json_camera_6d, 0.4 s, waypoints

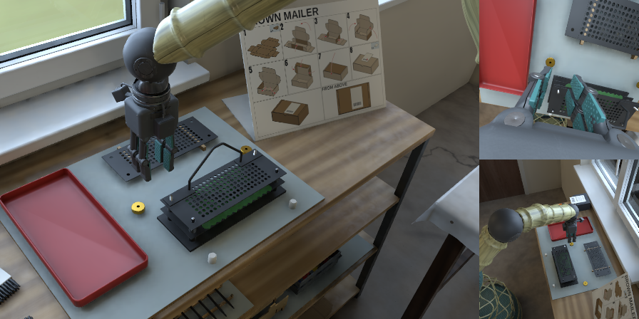R -165 5 966, -10 74 66, 77 -37 53, 37. Base. Camera 798, 9 -74 -66
{"arm": {"position": [-0.165, 0.005, 0.966], "rotation": [-0.636, -0.557, 0.534, 0.765, -0.368, 0.528], "gripper": 0.037}, "base": [0.000, 0.000, 0.000]}

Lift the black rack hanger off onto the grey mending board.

{"arm": {"position": [-0.088, -0.044, 0.962], "rotation": [0.182, -0.636, 0.750, 0.979, 0.190, -0.076], "gripper": 0.037}, "base": [0.000, 0.000, 0.000]}
